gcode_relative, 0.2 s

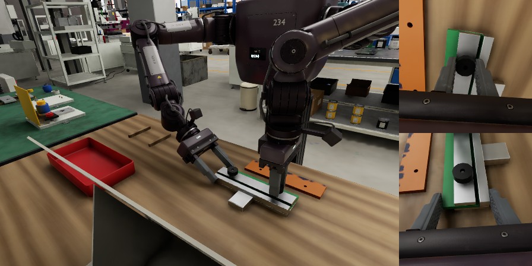R 468 51 870, 1 84 -55, 100 -1 0, 64. L 470 207 894, 0 0 -100, 100 5 0, 26. Base. Camera 894 366 1240, -67 -60 -43, -65 76 -5

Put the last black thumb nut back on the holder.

T1 G91 G1 X0.0 Y0.0 Z0.0 A0.0 B0.0 C0.0 S47.6
T2 G91 G1 X0.0 Y0.0 Z0.0 A0.0 B0.0 C-23.2 S12.2
